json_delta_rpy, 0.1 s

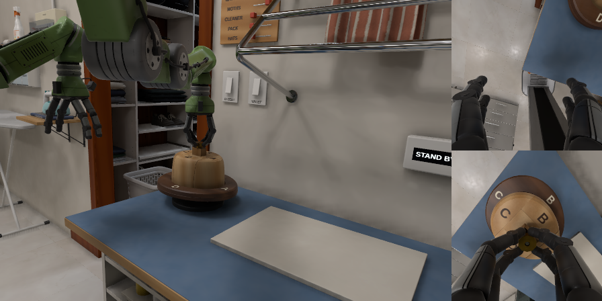R 614 -87 206, 0 0 -100, 48 -88 0, 3, tips 18 -9 147, 18 10 147, -18 15 147, -18 -14 147. L 350 170 250, 0 0 -100, 0 -100 0, 126, tips 18 74 147, 18 -74 147, -18 -74 147, -18 74 147. Base. Camera -302 -555 403, 90 37 -21, 39 -92 4

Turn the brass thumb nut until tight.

{"right": {"position": {"x": 0.4, "y": 0.0, "z": 0.4}, "rotation": {"roll": 0.0, "pitch": 0.0, "yaw": -11.8}, "grip": 0.00, "thumb": {"thumb_x": 0.1, "thumb_y": 3.4, "thumb_z": -1.2}, "index": {"index_x": 0.0, "index_y": -2.5, "index_z": -1.5}, "middle": {"middle_x": 0.0, "middle_y": -5.2, "middle_z": -1.7}, "ring": {"ring_x": 0.0, "ring_y": 4.9, "ring_z": -1.9}}}
